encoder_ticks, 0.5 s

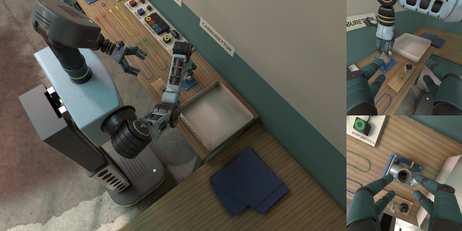R joints 36 -12 -40 67 11 -90 106, 516 63 990, 20 10 -98, 44 -90 0, 40, tips 19 -28 131, 19 28 131, -19 27 131, -19 -27 131. L joints -36 113 -27 142 -95 -34 -119, 319 167 1087, 54 -74 -41, -81 -59 0, 79, tips 19 48 131, 19 -48 131, -19 -48 131, -19 48 131. Torso joints 878. Base. Camera 35 -499 2074, 24 33 -91, 81 -59 0
2461,1908,1593,2814,2175,1021,3257,40,19,-28,131,19,28,131,-19,27,131,-19,-27,131,1642,3335,1742,3660,970,1666,694,79,19,48,131,19,-48,131,-19,-48,131,-19,48,131,878,0,0,2048

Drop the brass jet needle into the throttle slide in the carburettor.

2410,1974,1615,3022,2172,888,3274,41,19,-28,131,19,29,131,-19,28,131,-19,-27,131,1642,3334,1742,3662,972,1667,691,80,19,48,131,19,-48,131,-19,-49,131,-19,49,131,878,0,0,2048
